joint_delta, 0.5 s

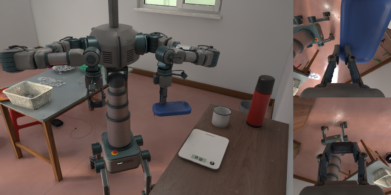R joints 105 48 -89 126 -80 93 -93, 383 -166 961, 0 0 -100, -15 -99 0, 49. L joints 91 38 -75 113 92 -103 -24, 443 132 961, 1 0 -100, 99 -14 1, 11. Torso joints 294. Base. Camera 1309 -237 1480, -83 28 -47, 31 95 2

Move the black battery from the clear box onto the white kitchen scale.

R502496500502500501506491 L500505501504501501499489 B631432645
